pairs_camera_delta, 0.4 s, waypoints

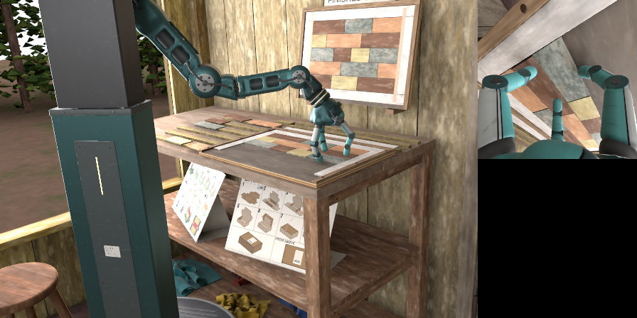R 272 -22 1434, 15 92 35, -94 2 35, 76, tips 0 -47 153, 40 23 153, -40 23 153. Base. Camera 452, -8 -95 -29

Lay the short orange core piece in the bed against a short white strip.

position x=-23 y=-16 z=+6 rotation rx=+0.0 ry=+0.0 rz=-0.1 grip=+4 thumb thumb_x=+0 thumb_y=-2 thumb_z=+0 index index_x=+2 index_y=+1 index_z=+0 middle middle_x=-2 middle_y=+1 middle_z=+0 | base forward=+0 left=+0 turn_left=+0.0
